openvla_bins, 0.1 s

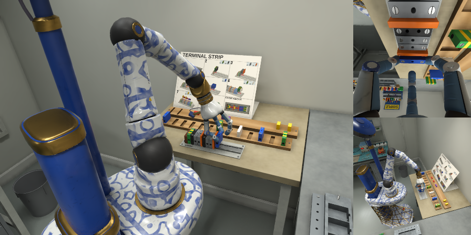R 184 65 1032, 46 85 27, 77 -53 36, 43, tips 0 -35 147, 30 20 147, -16 9 142. Base. Camera 675, -9 -85 -51

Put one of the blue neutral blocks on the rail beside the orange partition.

128 130 130 127 127 128 50 128 128 128 128 128 128 128 128 128 128 128 128
